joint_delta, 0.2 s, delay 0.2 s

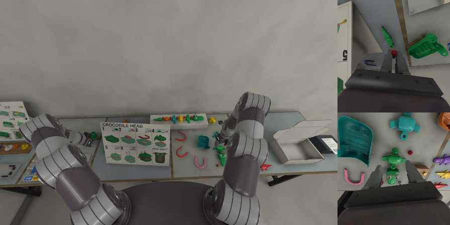R joints 25 65 -2 102 -17 12 155, 431 -377 78, 2 -8 -100, 28 -96 8, 63. L joints 45 63 11 79 -128 -28 60, 468 474 99, 36 -17 -92, 47 88 2, 15. Torso joints 805. Base. Head -2 49. Camera 21 -2 898, 65 -3 -76, -4 -100 0

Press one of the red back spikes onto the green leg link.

R478454511529382507460500 L587320657649730561258485 B500500500
